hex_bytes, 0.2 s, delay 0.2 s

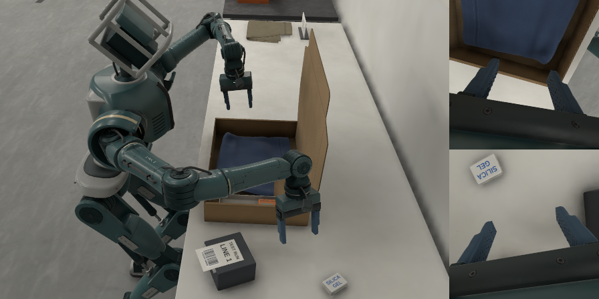R 211 888 774, 10 95 -29, -94 -1 -35, 87. L 61 816 1319, 15 99 -1, -99 15 6, 70. Base. Camera 1811, 1 61 79, 100 -1 0

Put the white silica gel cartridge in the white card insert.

8E178E8AE83283874E39B8008008008008008005CD800800800
